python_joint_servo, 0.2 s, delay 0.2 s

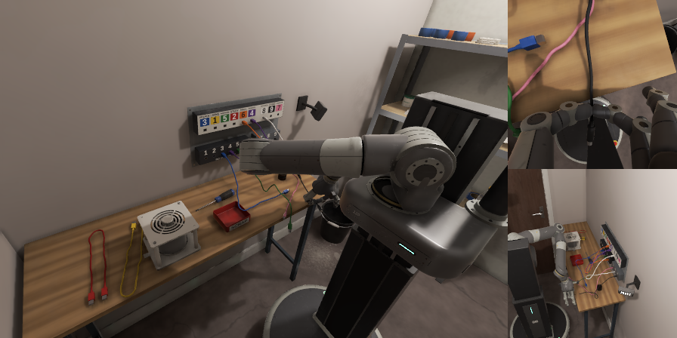R joints 50 101 -58 134 -16 -89 -150, -127 -343 829, -9 -26 -96, -95 32 0, 0, tips 0 -12 159, 30 95 176, 0 9 162, -30 94 176. Torso joints 918. Base. Camera 655 163 1562, -52 -66 -55, -81 58 7
arm.servo_j([0.875, 1.770, -1.017, 2.335, -0.286, -1.556, -2.618])
arm.gripper.move(0.000)
arm.move_thumb(0.000, -0.012, 0.159)
arm.move_index(0.030, 0.095, 0.176)
arm.move_middle(0.000, 0.009, 0.162)
arm.move_ring(-0.030, 0.094, 0.176)
torso.move(0.918)
base.move(0.000, 0.000, 0.000)

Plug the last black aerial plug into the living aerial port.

arm.gripper.move(0.025)
arm.move_thumb(0.000, -0.026, 0.158)
arm.move_index(0.030, 0.122, 0.159)
arm.move_middle(0.000, 0.024, 0.160)
arm.move_ring(-0.030, 0.125, 0.157)
